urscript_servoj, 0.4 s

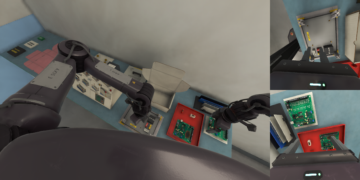R joints 90 87 -116 110 -65 -9 47, 344 -423 132, 0 0 -100, -90 44 0, 110. L joints 84 13 -112 116 -71 -15 65, 291 10 132, 0 0 -100, 80 -60 0, 30. Torso joints 845. Base. Head 10 58. Camera 123 7 742, 52 9 -85, 17 -99 0
servoj([1.5680, 1.5219, -2.0222, 1.9275, -1.1409, -0.1561, 0.8229]) # right
rq_move(0) # right
servoj([1.4688, 0.2232, -1.9553, 2.0176, -1.2368, -0.2664, 1.1294]) # left
rq_move(185) # left
set_torso([0.845])
set_base([0.000, 0.000, 0.0000])
set_head([0.1729, 1.0110])

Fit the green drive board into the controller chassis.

servoj([1.5687, 1.5255, -2.0218, 1.9331, -1.1417, -0.1592, 0.8244]) # right
servoj([1.4690, 0.2246, -1.9557, 2.0218, -1.2370, -0.2686, 1.1318]) # left
set_base([0.010, -0.046, 0.1311])
set_head([0.1715, 1.0109])
